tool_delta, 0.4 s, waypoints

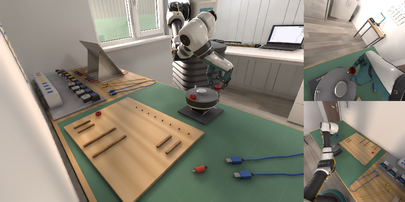R 234 259 552, 0 100 0, 97 0 -26, 11, tips 15 28 124, 15 63 125, 7 45 63, -10 43 56, -22 41 51. Base. Camera 387, -4 48 88, 100 9 0

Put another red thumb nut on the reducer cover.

R499499508500500500489t500508498i501492498m500500500r500500500l501500501 B500500500
